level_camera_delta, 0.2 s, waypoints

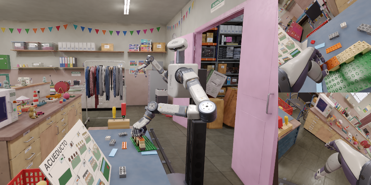R 19 71 1883, 0 100 0, -100 0 -7, 96, tips 15 -12 123, 21 106 124, 4 106 125, -13 107 122, -28 104 102. L 1 441 1057, 4 100 1, 96 -4 28, 0, tips 18 -37 104, 18 -59 106, 7 -43 69, -9 -40 61, -21 -39 55. Base. Camera 522, 0 13 99, 100 0 0

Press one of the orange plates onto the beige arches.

R500499500 L476481504501500501523t498518502i498484501m500499504r500500502l500500504 B500500500
